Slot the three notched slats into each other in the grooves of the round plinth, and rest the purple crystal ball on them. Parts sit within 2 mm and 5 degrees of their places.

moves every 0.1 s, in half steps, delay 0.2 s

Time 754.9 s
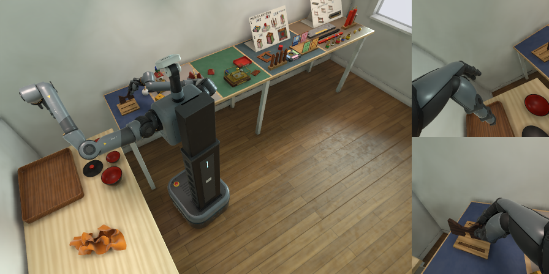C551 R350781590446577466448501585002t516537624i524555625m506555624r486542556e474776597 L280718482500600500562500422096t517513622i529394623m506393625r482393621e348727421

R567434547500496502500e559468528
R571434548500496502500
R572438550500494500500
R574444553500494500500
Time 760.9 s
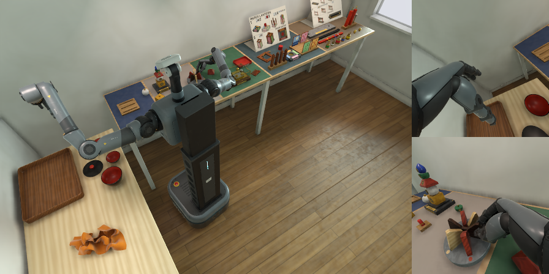C551 R467806674449573454431496572002t516537624i524555625m506555624r486542556e523771592 L280718483500600500562500422096t517513622i529394623m506393625r482393621e348727421

R500500500t503516495i499489496m500493497
Rt501500500i500499500m500499500
R500498500t500499500i500501500m500501500
Rt500499500i500502500m500502500
R500500500t500499499i500502499m500502499
Rt500498499i500503499m500503499
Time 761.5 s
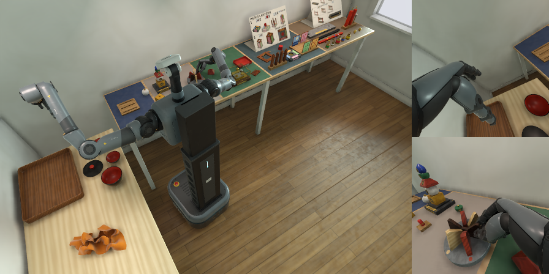C551 R467806674449573454431496572006t516534624i524556626m506557624r486542556e523771592 L280718483500600500562500422096t517513622i529394623m506393625r482393621e348727421

Rt500493499i501510499m500508500r500499504
R502496500t500488500i501514500m500513501r500498506
R509482506t500485500i502516500m500517501r500498507
R512464511t500483500i502516500m500518500r500499506
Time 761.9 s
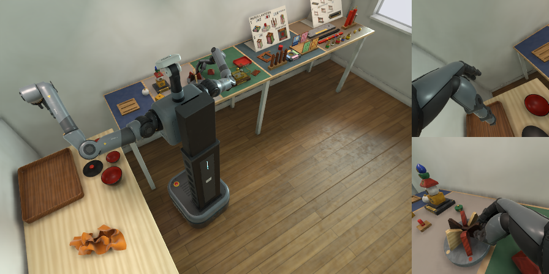C551 R467806674449573454431496572016t516530623i525563625m506563624r487542558e523771593 L280718483500600500562500422096t517513622i529394623m506393625r482393621e348727421

R500442498500498498500t500483500i502516500m500518500r500500504
R484432480503496497500t500482500i502517500m500518500
R460452451506490493500m500511500r500500501
R437480427508484492500r500500501
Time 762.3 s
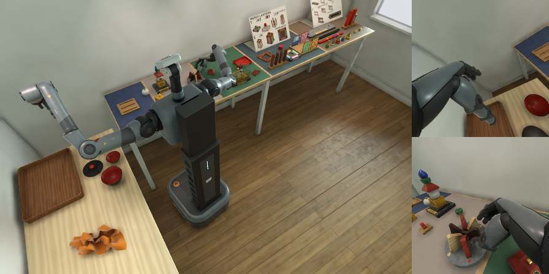C551 R468797675450573454430496571058t516510623i527584625m506585625r487540566e526767593 L280718483500600500562500422096t517513622i529394623m506393625r482393621e348727421

R429496417508482492500
R429498417508480492500
R429498417510480492500
R429498417510482492500e511504488
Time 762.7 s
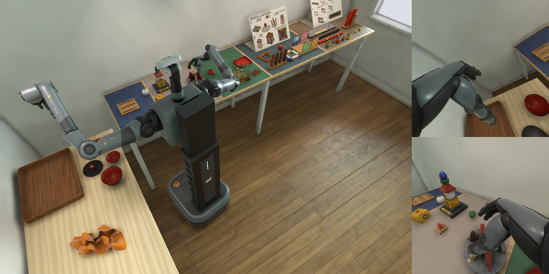C551 R455792659460579454422497562076t516500623i528593625m506593625r487540567e531771587 L280718482500600500562500422096t517513622i529394623m506393625r482393621e348727421

R428498415510482492500e508500494
R429498417510482494500
R429498417510480494500
R431498420512480495500
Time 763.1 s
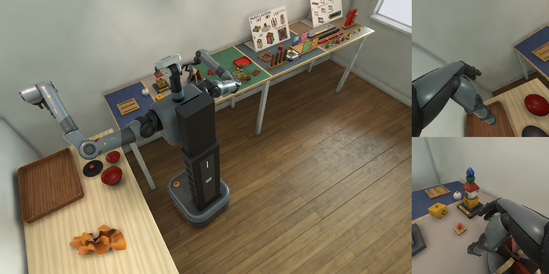C551 R440792641472585456414498550076t516500623i528593625m506593625r487540567e532771585 L280718482500600500562500422096t517513622i529394623m506393625r482393621e348727421

R429496417512482495500
R430496415512482495500
R431498418512482495500
R429498417511482496500
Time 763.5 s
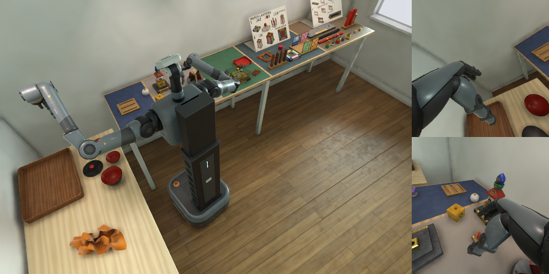C551 R424791622482590460407498537076t516500623i528593625m506593625r487540567e529772588 L280718483500600500562500422096t517513622i529394623m506393625r482393621e348727421

R429498417513482497500
R431498418513482497500
R431496418513482499500
R430496415513482499500
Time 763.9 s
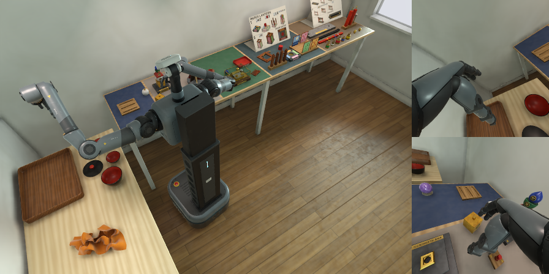C551 R409791604491594467403499523076t516500623i528593625m506593625r487540567e519773593 L280718483500600500562500422096t517513622i529394623m506393625r482393621e348727421

R430498415513482499500
R429498417513482499500
R431496418513482499500
R431496418513482499500
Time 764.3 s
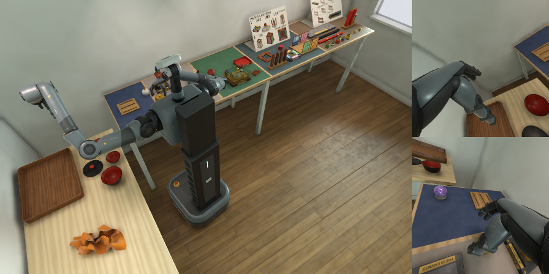C551 R394790586496597475400499509076t516500623i528593625m506593625r487540567e502775598 L280718483500600500562500422096t517513622i529394623m506393625r482393621e348727421

R432498416512482501500
R432498416512482501500
R432496416514482501500
R430496415514480501500
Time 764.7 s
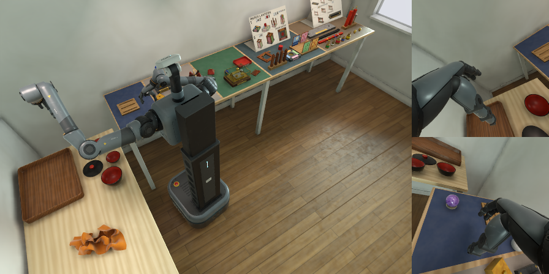C551 R379790567500599485400499495076t516500623i528593625m506593625r487540567e482775599 L280718483500600500562500422096t517513622i529394623m506393625r482393621e348727421

R431498418512482503500
R433502418512482503500
R443520429510484502500
R455540446507488504500
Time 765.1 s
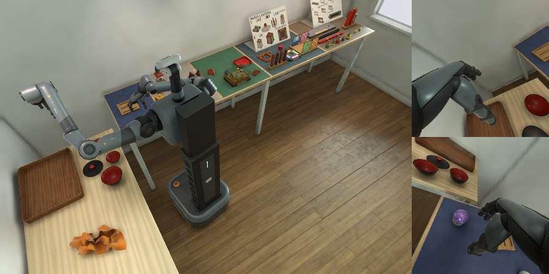C551 R364790549501600495402500481076t516500623i528593625m506593625r487540567e460771595 L280718482500600500562500422096t517513622i529394623m506393625r482393621e348727421

R476548472503494503500
R494542492
R500526500
R501510502500500502500
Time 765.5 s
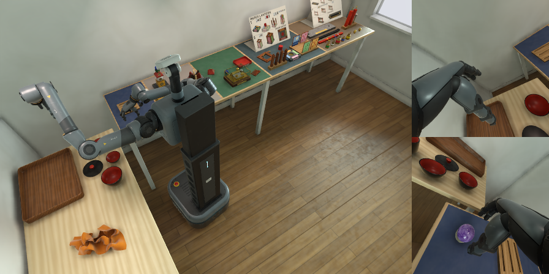C551 R355798539500600500404501473076t516500623i528593625m506593625r487540567e454773590 L280718482500600500562500422096t517513622i529394623m506393625r482393621e348727421

hold
R500500500
hold
hold
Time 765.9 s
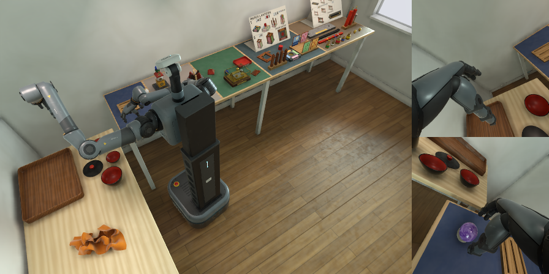C551 R355800539500600500404500473076t516500623i528593625m506593625r487540567e455774590 L280718482500600500562500422096t517513622i529394623m506393625r482393621e348727421

R499512496t500504500i500498500m500497500
R498526491498498500500t500506500i500496500m500495500
R498532493t500506500i500495500m500495500
R499534498t500506500i500495500m500495500
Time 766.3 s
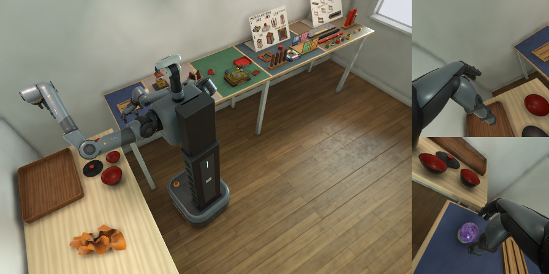C551 R355803538500600500404500472071t516503623i528591625m506591625r487540567e455775589 L280718483500600500562500422096t517513622i529394623m506393625r482393621e348727421

R500532500t500506500i500495500m500495500
R501528502t500505500i500495500m500495500
R502516500t500505500i500495500m500495500
R500506500t500504500i500495500m500495500
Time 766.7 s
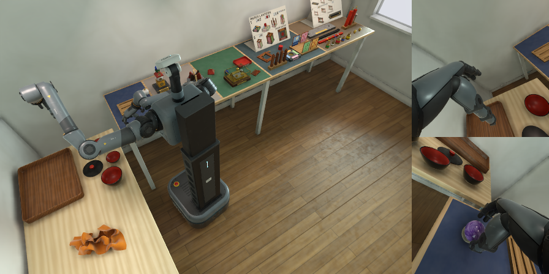C551 R355810538500600499404500472058t516510623i527585625m506585625r487540567e456778588 L280718483500600500562500422096t517513622i529394623m506393625r482393621e348727421

Rt500504500i500495500m500495500
Rt500499500i500495500m500495500
Ri500495500m500495500
Ri500501500m500495500
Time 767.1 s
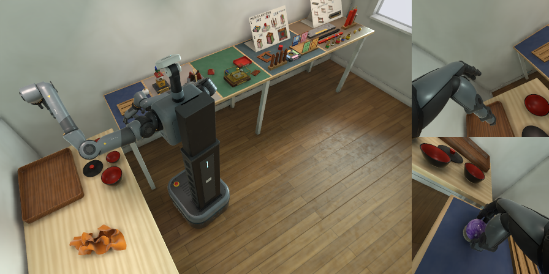C551 R355810538500600499404500472050t516512623i526579625m506579625r487540567e457778588 L280718482500600500562500422096t517513622i529394623m506393625r482393621e348727421

Rt501506500i500498500m500498500
Rt502519498i499492499m500494498r500500498
Rt502530494i499486497m500488496r500500497
Rt502533493i499484497m500486495
Rt503533492i499483496m500484495r500500497
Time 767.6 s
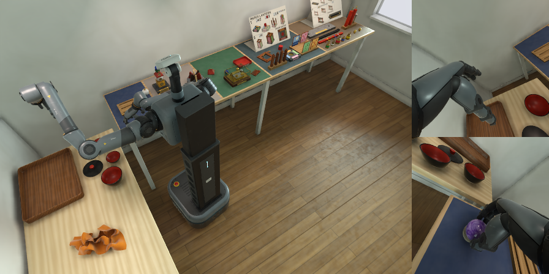C551 R355810538500600499404500472047t517513623i526578625m506576625r487540566e457778588 L280718482500600500562500422096t517513622i529394623m506393625r482393621e348727421

R500496500i499483497r500500497
R500484500
R500466500r500500497
R500442500
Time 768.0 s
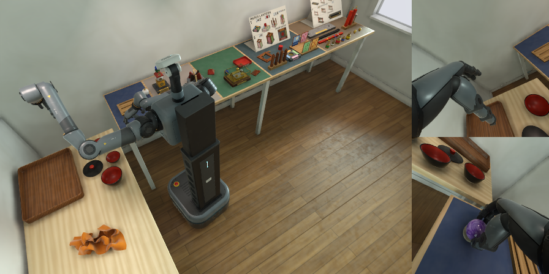C551 R355810538500600499404500472046t516514623i526577625m506576624r487540562e456777588 L280718482500600500562500422096t517513622i529394623m506393625r482393621e348727421

R502424500
R500414498r500501498
R500414498
R500430500
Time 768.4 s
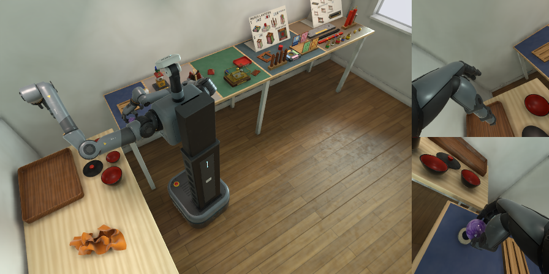C551 R355797538500600499404499472046t516514623i526577625m506576624r487540559e453772590 L280718483500600500562500422096t517513622i529394623m506393625r482393621e348727421

R500452500r500501498
R502476500
hold
R500498500
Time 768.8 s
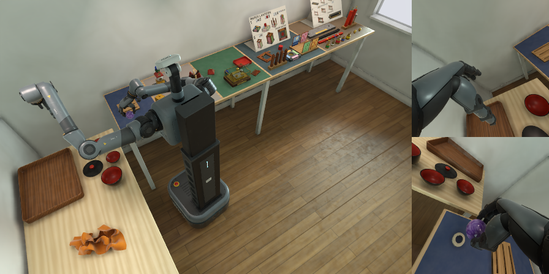C551 R355784538500600499404499472046t516514623i526577625m506576624r487542557e450768591 L280718482500600500562500422096t517513622i529394623m506393625r482393621e348727421

hold
R501498502
R513498515
R529498532
R547498554
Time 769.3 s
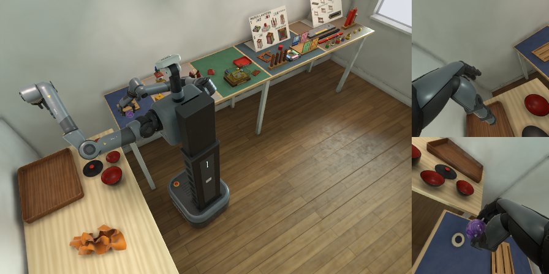C551 R356783539500600499404500472046t516514623i526577625m506576624r486542556e451768592 L280718482500600500562500422096t517513622i529394623m506393625r482393621e348727421

R557498569
R566498577500498498500
R567498580
R567498580
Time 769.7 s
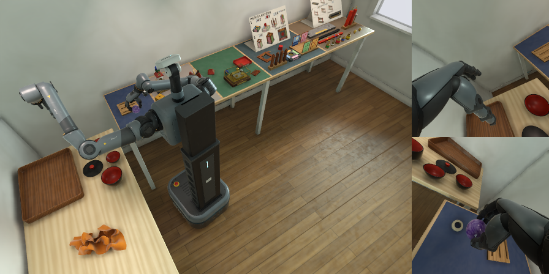C551 R368783554500600499404500472046t516514623i526577625m506576624r486542556e465770598 L280718483500600500562500422096t517513622i529394623m506393625r482393621e348727421

R567498580
R567498580
R567498582
R569496582
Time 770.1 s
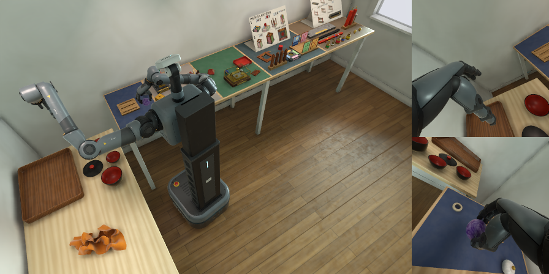C551 R382783571500600499404500472046t516514623i526577625m506576624r486542556e485770602 L280718483500600500562500422096t517513622i529394623m506393625r482393621e348727421

R567496580
R567498580
R567498582
R565498579
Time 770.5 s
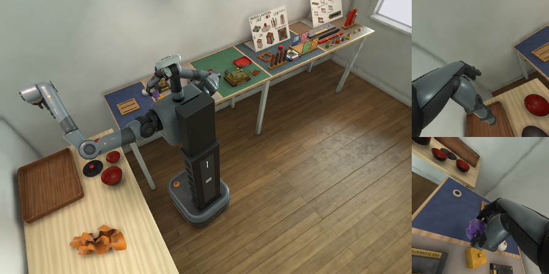C551 R397783589500600499404500472046t516514623i526577625m506576624r486542556e503767602 L280718483500600500562500422096t517513622i529394623m506393625r482393621e348727421

R565498579
R565496579502500499500
R565496579
R567498580
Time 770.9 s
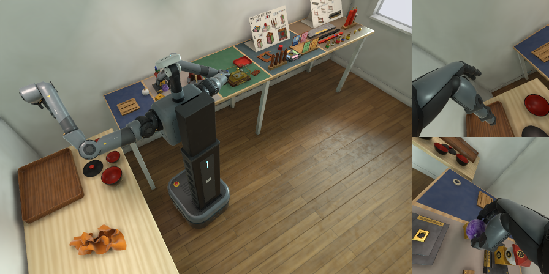C551 R412783607500600500404500472046t516514623i526577625m506576624r486542556e517764600 L280718483500600500562500422096t517513622i529394623m506393625r482393621e348727421

R567498582
R567498582
R565496579
R565496579
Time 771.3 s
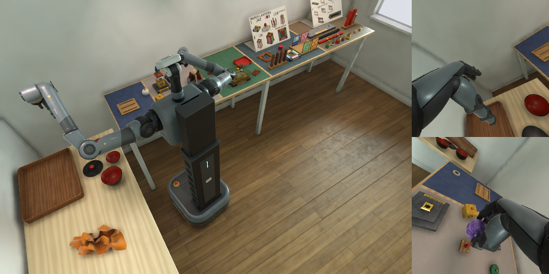C551 R427783625500600500404500472046t516514623i526577625m506576624r486542556e525760597 L280718483500600500562500422096t517513622i529394623m506393625r482393621e348727421

R567498580
R565496579500498500500
R565496579
R565496581t505532492m500485496r500501500
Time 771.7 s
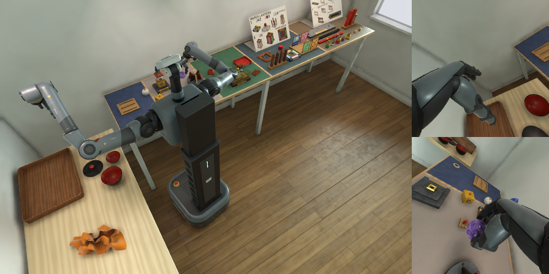C551 R441783643500600500404500471046t516514623i526577625m506576624r486542556e527758596 L280718483500600500562500422096t517513622i529394623m506393625r482393621e348727421

R565498579
R559510572
R551524562
R532534538
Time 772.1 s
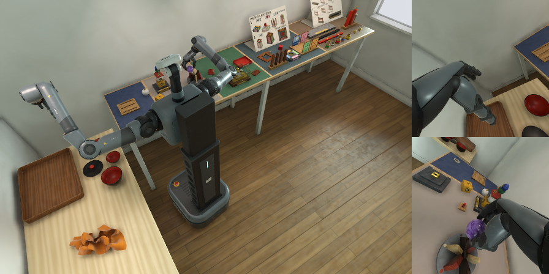C551 R455784660499600500404499471046t517514623i526577625m506575625r486543556e524756599 L280718483500600500562500422096t517513622i529394623m506393625r482393621e348727421

R513534515
R501522502
hold
hold
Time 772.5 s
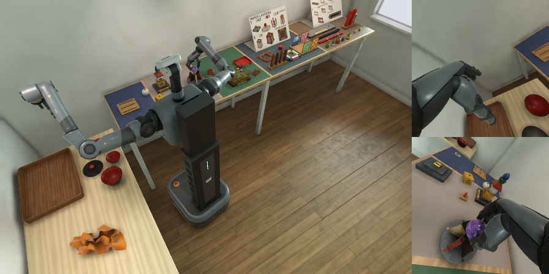C551 R460791666500600500404500471046t517514623i526577625m506575625r486543556e522757600 L280718483500600500562500422096t517513622i529394623m506393625r482393621e348727421

hold
R500500500
hold
R500500500
R500508502500502500500
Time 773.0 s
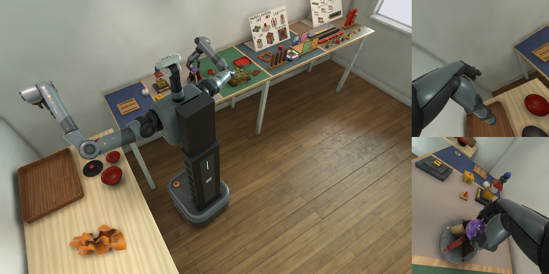C551 R460791666500600500404500471046t517514623i526577625m506575625r486543556e522757599 L280718483500600500562500422096t517513622i529394623m506393625r482393621e348727421

R499518504
R499522504t502532492
R499520504500502500500
R500518502
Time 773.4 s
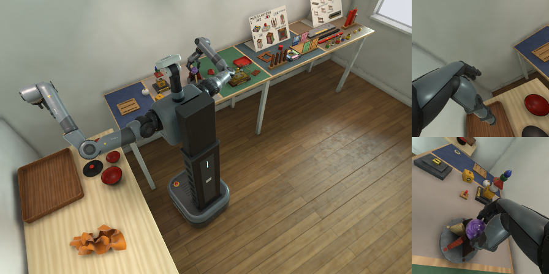C551 R459794666500600500404500472046t517514623i526577625m506575625r486543556e521758599 L280718483500600500562500422096t517513622i529394623m506393625r482393621e348727421

R500514500
R500508500
hold
hold
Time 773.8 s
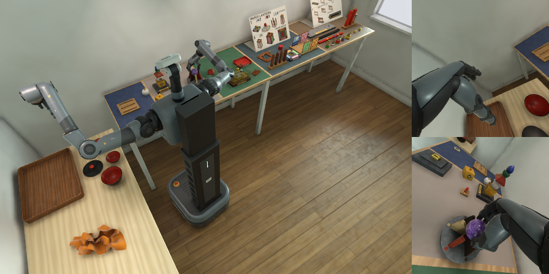C551 R459798667500600500404500473046t516514623i526577625m506576625r486543556e521760599 L280718483500600500562500422096t517513622i529394623m506393625r482393621e348727421

R500500500
R500502500t503525495i499487498m500488497
R500500500t501508499i500496499m500496499
Rt500499500i500501500m500501500
Rt500499500i500501500m500501500
Rt500499500i500502500m500502500
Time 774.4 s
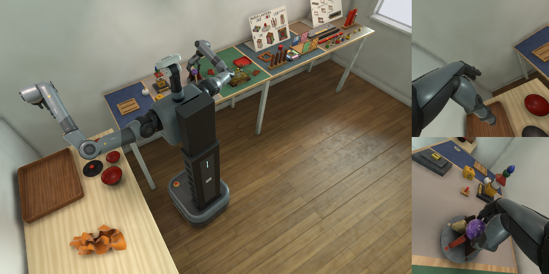C551 R459798667500600500404500473047t516513623i526578625m506576625r486543556e521760599 L280718482500600500562500422096t517513622i529394623m506393625r482393621e348727421

Rt500499500i500502500m500502500
Rt500495500i501505500m500506500r500499502
Rt500490500i501510500m500510500r500499505
R500496500t501488500i501514500m500514500r500499505
R500484500t501488500i501513500m500514500r500499505e503486505
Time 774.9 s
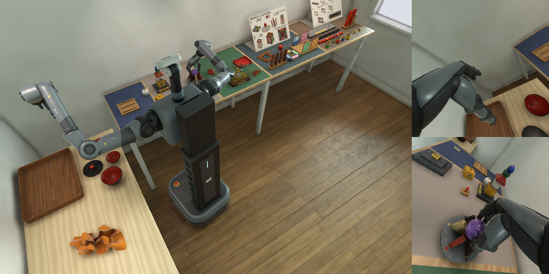C551 R459798667500600500404500473056t516509623i527582625m506581625r486542557e521760599 L280718483500600500562500422096t517513622i529394623m506393625r482393621e348727421

R500468500r500499505
R500448498t500497500r500499504
R504432499r500499503
R522426509
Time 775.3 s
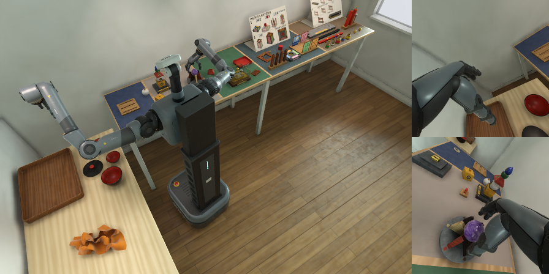C551 R459793667500600500404500473085t517496623i528597625m506596625r487541564e522756600 L280718483500600500562500422096t517513622i529394623m506393625r482393621e348727421

R543430518
R556440526
R559452527
R550466522
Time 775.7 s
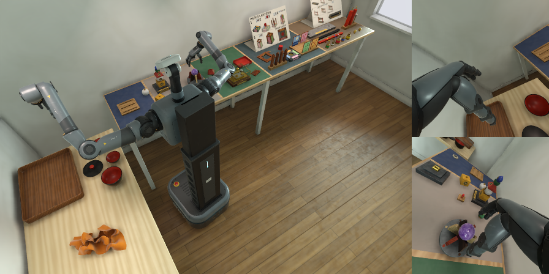C551 R466777670500600500404500473085t517496624i528597625m506597625r487540566e522749602 L280718482500600500562500422096t517513622i529394623m506393625r482393621e348727421

R534478514
R515488506
R504496501
hold
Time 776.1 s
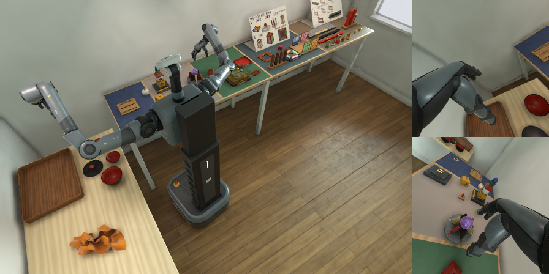C551 R475771674500600500404500473085t517496624i528597625m506597625r487540566e521746603 L280718483500600500562500422096t517513622i529394623m506393625r482393621e348727421

hold
hold
hold
hold
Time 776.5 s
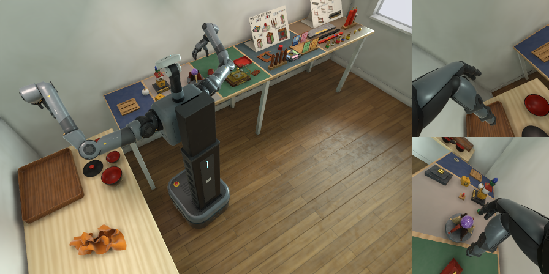C551 R475770674500600500404500473085t517496624i528597625m506597625r487540566e521746603 L280718483500600500562500422096t517513622i529394623m506393625r482393621e348727421

hold
hold
hold
hold
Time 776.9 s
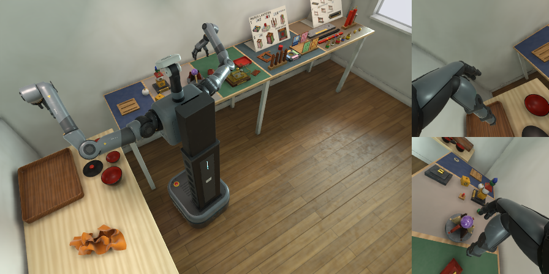C551 R475770674500600500404500473085t517496624i528597625m506597625r487540566e521746603 L280718483500600500562500422096t517513622i529394623m506393625r482393621e348727421

done
